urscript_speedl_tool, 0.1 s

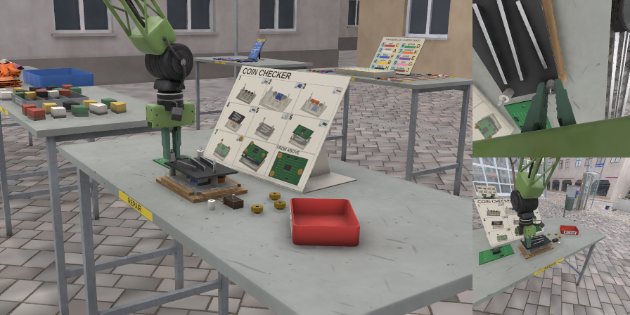R -159 336 1339, 0 100 0, -84 0 -53, 15. Base. Camera 1245, 0 24 97, 100 0 0

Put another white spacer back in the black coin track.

speedl(in_tool([0.000, -0.001, 0.018, 0.00, 0.00, 0.00]), a=5)
rq_move(236)
set_base([0.000, 0.000, 0.00])
